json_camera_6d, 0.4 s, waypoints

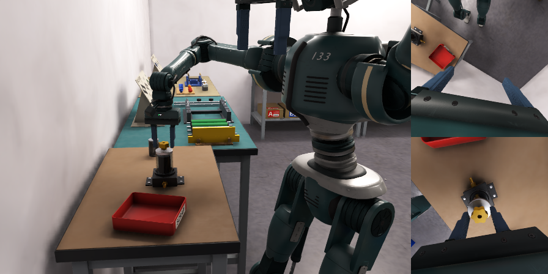R -140 22 1176, 0 95 32, -99 -4 10, 47. L 99 -166 635, 0 95 31, 42 28 -86, 110. Base. Camera 527, 0 -95 -31
{"right": {"position": [-0.140, 0.022, 1.176], "rotation": [-0.105, 0.321, -0.941, -0.994, -0.036, 0.098], "gripper": 0.047}, "left": {"position": [0.099, -0.166, 0.635], "rotation": [0.905, -0.132, 0.404, 0.425, 0.281, -0.861], "gripper": 0.110}, "base": [0.000, 0.000, 0.000]}

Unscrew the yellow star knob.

{"right": {"position": [-0.140, 0.022, 1.176], "rotation": [-0.875, 0.150, -0.459, -0.483, -0.278, 0.830], "gripper": 0.047}, "left": {"position": [0.099, -0.166, 0.635], "rotation": [0.905, -0.132, 0.404, 0.425, 0.282, -0.860], "gripper": 0.110}, "base": [0.000, 0.000, 0.000]}
